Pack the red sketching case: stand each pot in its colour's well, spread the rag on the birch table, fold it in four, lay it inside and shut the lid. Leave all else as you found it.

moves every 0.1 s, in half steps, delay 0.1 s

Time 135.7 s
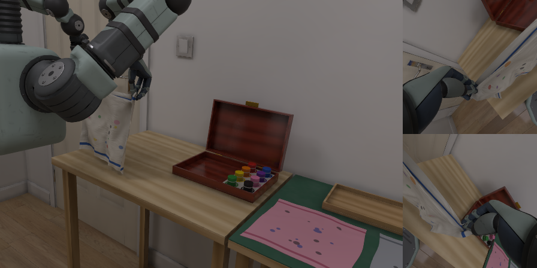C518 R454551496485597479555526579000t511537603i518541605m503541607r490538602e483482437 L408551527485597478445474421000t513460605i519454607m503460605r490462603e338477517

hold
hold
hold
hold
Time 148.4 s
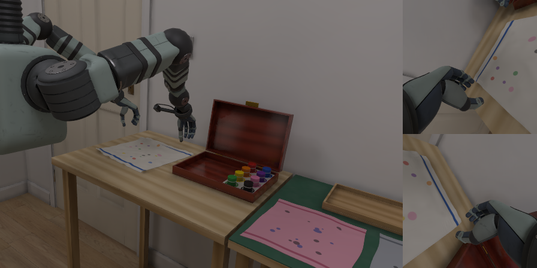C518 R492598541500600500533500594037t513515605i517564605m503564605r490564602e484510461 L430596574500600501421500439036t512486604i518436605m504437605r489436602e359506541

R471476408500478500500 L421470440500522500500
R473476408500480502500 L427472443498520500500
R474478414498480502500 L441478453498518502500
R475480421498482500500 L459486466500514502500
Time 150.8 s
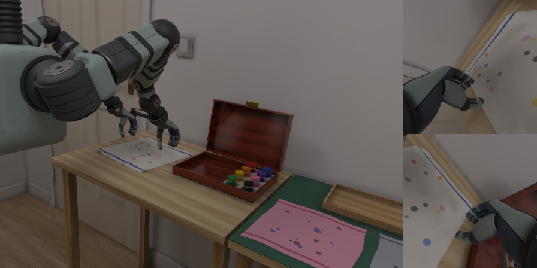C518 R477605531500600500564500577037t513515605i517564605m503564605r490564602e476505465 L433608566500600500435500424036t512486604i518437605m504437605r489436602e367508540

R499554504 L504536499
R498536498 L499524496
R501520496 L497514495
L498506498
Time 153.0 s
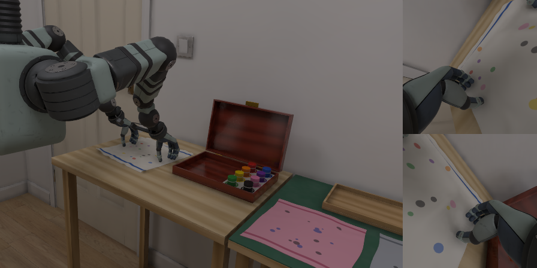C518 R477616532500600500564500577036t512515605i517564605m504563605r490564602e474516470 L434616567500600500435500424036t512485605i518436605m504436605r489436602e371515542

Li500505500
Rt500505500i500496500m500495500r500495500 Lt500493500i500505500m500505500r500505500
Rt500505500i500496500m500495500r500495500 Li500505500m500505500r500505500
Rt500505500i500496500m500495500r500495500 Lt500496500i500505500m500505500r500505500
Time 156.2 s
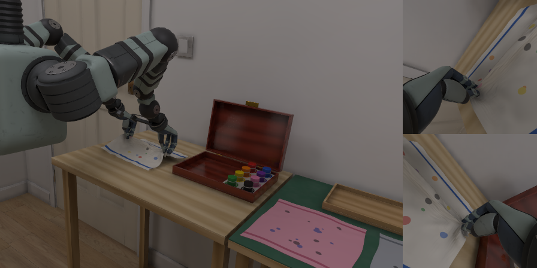C518 R477607532500600500564500577000t512533604i518543606m503541606r490538602e475508467 L434606567500600500435500424000t514468604i519457606m503460605r489462602e368508540

R518410523500496500500 L513410519500494500500
R530422540500492500500 L523422530500492500500e509474485
R534442547500490500500 L526442535500490502500e518488489
R533460546500490500500 L527458533500490502500
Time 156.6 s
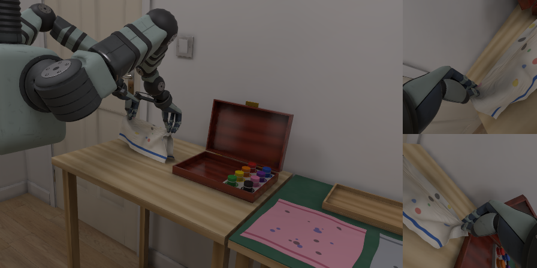C518 R481585539500600500561500579000t512534604i518543606m503541606r490538602e474499462 L437585572501600500439500421000t514468604i519457606m503460605r489462602e366497536

R524474535500492500500 L520472526500492500500
R517482521 L512482514
R507490507502498500500 L503492505502498500500
L500496500
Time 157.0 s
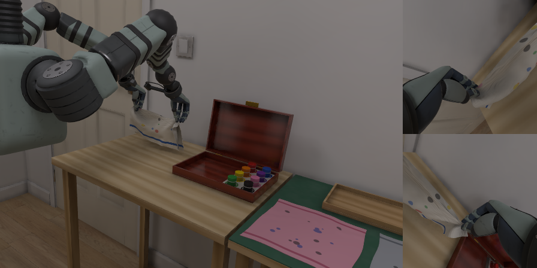C518 R487580546500600500557500582000t512534604i518543606m503541606r490538602e474499463 L441580577500600499443500418000t514468604i519457606m503460605r489462602e370497535

R500500498
R500502498 L501502496
R497514493502500498500 L497514493502500498500
R492528488507500495500 L492528488507500495500
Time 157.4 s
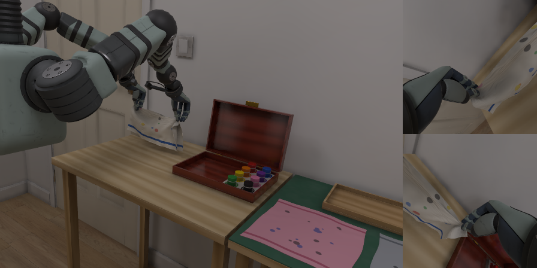C518 R487581546500600500557500582000t512534604i518543606m503541606r490538602e474500463 L441580577500600500443500418000t514468604i519457606m503460605r489462602e370497535

R488544478512500492500 L485544479512500492500
R480556466514500490500 L479556468514500490500
R469560454516500489500 L469560456517500487500
R465558445520500487500 L463558447519500485500
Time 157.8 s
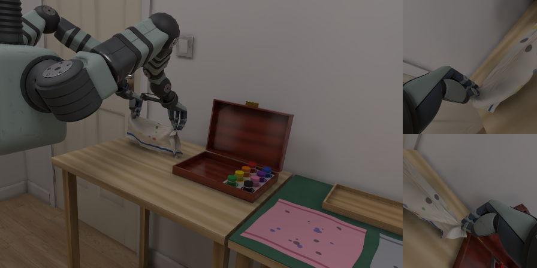C518 R483592541506599509557489582000t512534604i518543606m503541606r490538602e476502463 L437591572506599509443511418000t514468604i519457606m503460605r489462602e367502538

R461554442521498485500 L459556442519500485500
R461554442521500485500e494540523 L460554440521500485500
R463554443519500487500 L461552444519500487500
R465550447518500489500 L466548449518500489500
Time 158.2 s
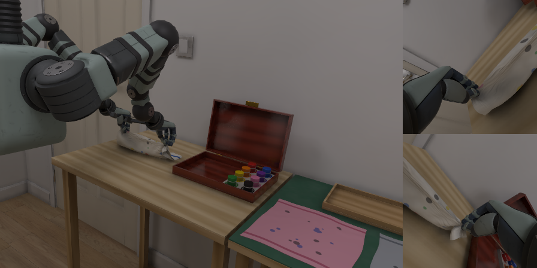C518 R476603530515596522555473579000t512534604i518543606m503541606r490538602e475507466 L430602562516596522445527421000t514468604i519457606m503460605r489462602e366507540

R469542456514500490500 L471542454516500491500
R474534463512500492500 L474534461512500492500
R479524470509500493500 L479524470507500493500
R484518477 L486518477505500497500
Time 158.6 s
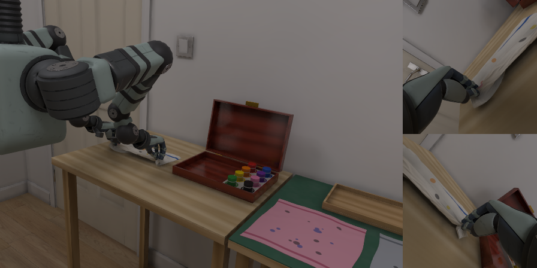C518 R469613520523591533552460575000t512534604i518543606m503541606r490538602e470524474 L423612552523591533448541425000t514468604i519457606m503460605r489462602e375516541

R492510486502500498500 L494510487
hold
L498500498500500500500
hold
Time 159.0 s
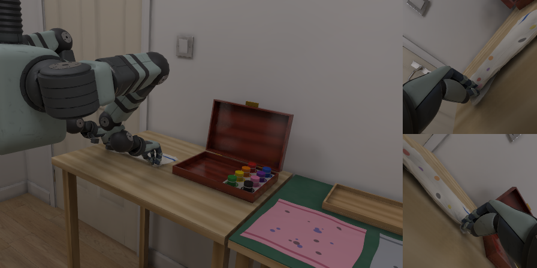C518 R467615518524591535551458575000t512534604i518543606m503541606r490538602e469526474 L422614550524591535449542425000t514467604i519457606m503460605r489462602e377517541

hold
R499498494t507539474i497474485 L499500496t505460474i495528483
R495496491t505528484i498484491m501494495r499506501 L495498493t503471484i497518490m501503496r499494501
R494496489t502502498i500504499m500511500r499515501 L494498489t500496497i499497499m500488500r499485501
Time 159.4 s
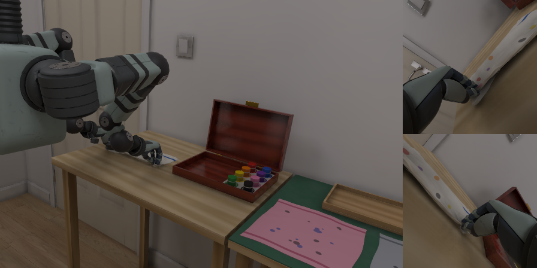C518 R467615518524591535551458575000t512535604i518543606m503541606r489538602e469527474 L421614549524591535449542425000t514467604i519456606m503460605r489462602e377517541

R492496486t501482501i499518500m500523501r499522501e489502506 L492496488t499516501i500483500m500481501r500476500
R489492484t501478501i499519500m500520500r500519499e476494510 L490492486t499521501i499481500m500479501r501484500
R489486482t500478501i499518499m500515499r501511499e470486511 L491486484t499521501i499482499m500484500r502492499
R493480484493502505500t500491500i500507499m500505499r501506499e484460501 L493480483493500505500t500511500i499492499m500493500r501495499
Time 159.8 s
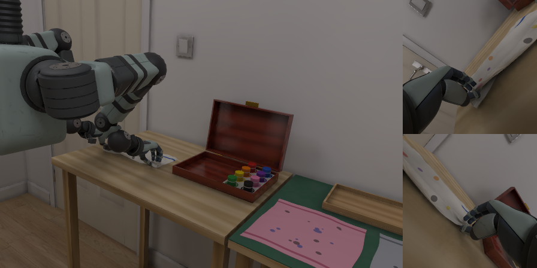C518 R466614516524591535551458575022t513524604i518557606m503560606r488558603e466526476 L420613547524591535448542425021t513476604i518443606m503443605r489441603e375517541

R497476491488502508500i500502500m500501500e513442486 L500476486486502508500t500504500i500498500
R499474496486500508500 L509480481484504507500t500499500i500501500
R501478496488500508500t500501500 L510478490489502506500m500501500e409592509
R501478496490500508500i500499500 L496470511493498507500r500499500e440566498
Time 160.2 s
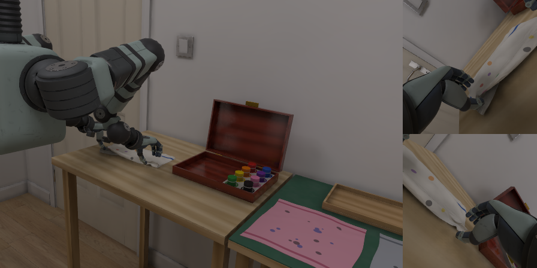C518 R465609514520594528554465577037t513514604i518564605m503564605r489564602e467516474 L420610543520594526445533423038t513487604i518436605m504436605r490437602e353527546

R503478494491500507500 L496468511493498507500e476530498
R501478496491500507500 L497474504493500507500e500508500
R507476497486498508500 L497472506490502510500e498486500
R516466501482494511500 L498464514485504514500
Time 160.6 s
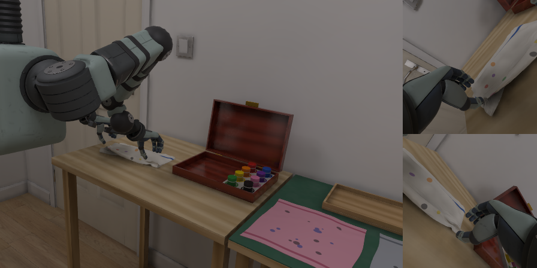C518 R465604513514597520555476580036t513515604i518564605m503564605r489564602e474507467 L418604545514597519444524421036t513485604i518437605m504436605r490436602e345534546

R520464501482484511500 L497462518485514514500
R520472501487474506500 L497472518490526510500
R522478502491468503500 L497478520497534506500
R524482502494464501500 L496480522499536504500
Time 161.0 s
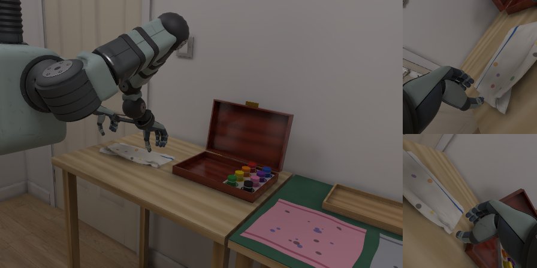C518 R468598514506599510547488588036t513515604i518564605m503564605r489564602e483501457 L417598549507599509435511425036t513485604i518437605m504436605r490436602e337530544

R528484503496464499500 L496482526497534506500
R530486503496464501500 L497484528497534506500
R532486504494466501500 L497484528497536504500
R532486504494466501500 L495484530499536504500
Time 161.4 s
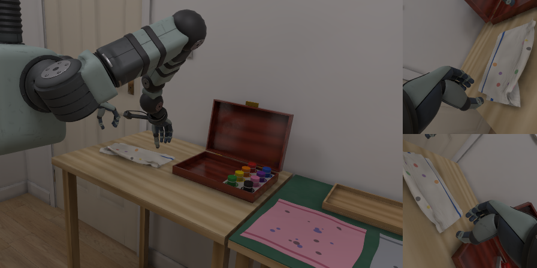C518 R475594515502600507519493598036t513515604i518564605m503564605r489564602e495500441 L416594555505600505415507448036t513485604i518437605m504436605r490436602e325530540

R530484505494464501500 L493486529499534506500
R532484504494464501500 L493486529497534506500
R530486503496466501500 L495484528497534504500
R528486503496468499500 L498486526497532504500
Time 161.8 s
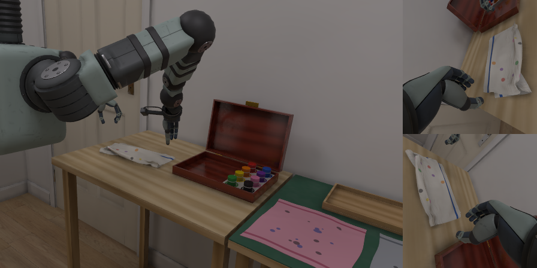C518 R481592516501600503495497600036t513515604i518564605m503564605r489564602e498500437 L415591561503600502405503469036t513485604i518437605m504436605r490436602e325529540

R524488502496474499500 L496488522499526504500
R516490501496482501500 L498490514499518504500
R508494499498490502500 L497494508500510502500
R502498498500496500500 L498498502500504500500
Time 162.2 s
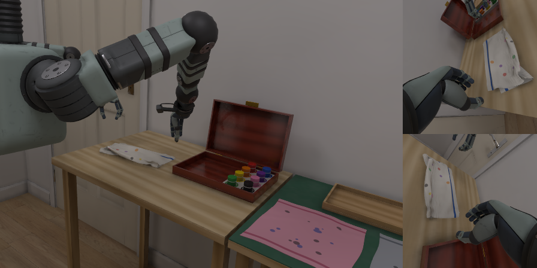C518 R486589517500600500475500597036t513515604i518564605m503564605r489564602e499500435 L414589567501600500401501489036t513485604i518437605m504436605r490436602e328527541

L498498498
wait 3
R500498498
L501500496
hold
hold
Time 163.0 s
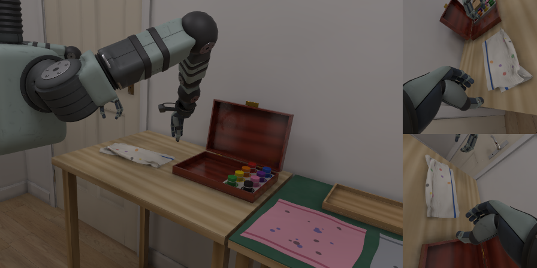C518 R487589517500600500473500596036t513515604i518564605m503564605r489564602e499501435 L414589567501600500400501490036t513485604i518437605m504436605r490436602e328527541

L500498498
hold
R498500498 L501498496
R494502497500506500500 L502500490500494500500e506508501
R489504496502514500500 L503504484500488500500e502512500
R483508495502520498500 L504508476500478500500
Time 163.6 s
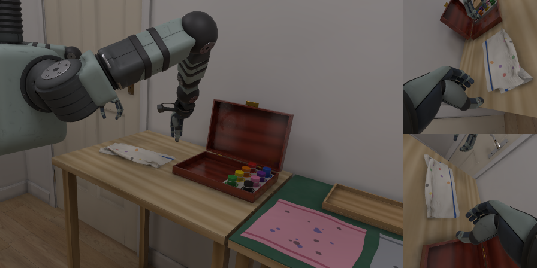C518 R485590517500600501478499598036t513515604i518564605m503564605r489564602e499500435 L415589566500600500401500486036t513485604i518437605m504436605r490436602e328528541

R477512494502526498500 L507510469500472500500
R472512495504530501500 L508512465500468500500
R470514495504532501500 L509514463500464500500
R470516495502534498500e487504528 L511516461500464500500
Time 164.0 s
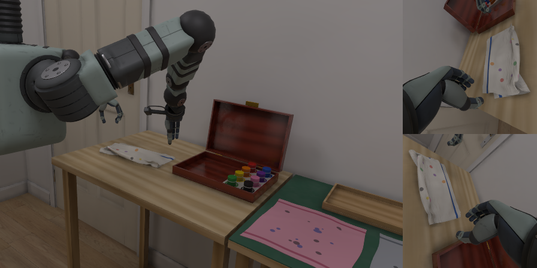C518 R480593517500600503500497600036t513515604i518564605m503564605r489564602e497500439 L417592559500600500407500462036t513485604i518437605m504436605r490436602e328529541

R471516493502534498500 L511516461500466500500
R473516493504534501500 L509514463500466502500
R474516496504534501500 L509512463500464500500
R476514496504534499500 L508514465500464500500
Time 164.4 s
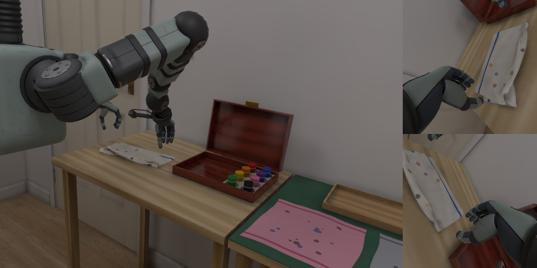C518 R474597516502600504527495596036t513515604i518564605m503564605r489564602e492500446 L419596551500600500421500439036t513485604i518437605m504436605r490436602e335528543

R477516494502532498500 L508514467500464500500
R478524496502530500500 L507514471500464500500
R480532497504526501500 L507518473500466500500
R480546497504516501500 L507536473500476500500e570502504
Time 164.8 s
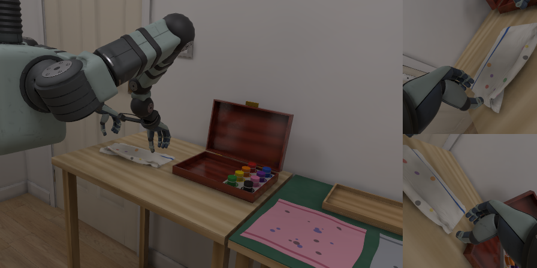C518 R469602515503600506548493588036t513515604i518564605m503564605r489564602e484503457 L420600545500600500440500420036t513485604i518437605m504436605r490436602e350526546

R482556497502508500500 L509552473500488500500e555514501
R489554496 L505550483500494500500e532526502
R496542497 L501542492
R498528498 L499530496
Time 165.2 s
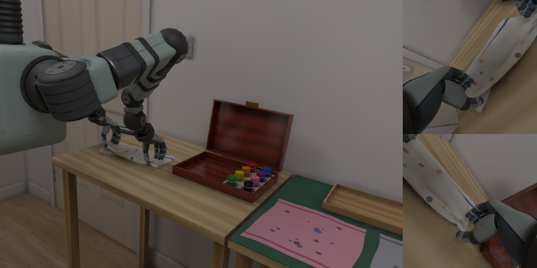C518 R467614515504600506551493586036t513515604i518564605m503564605r489564602e482512464 L422610541500600500445500417036t513485604i518437605m504436605r490436602e358531546

R498516498 L498518498
R498508498
R500502498
hold
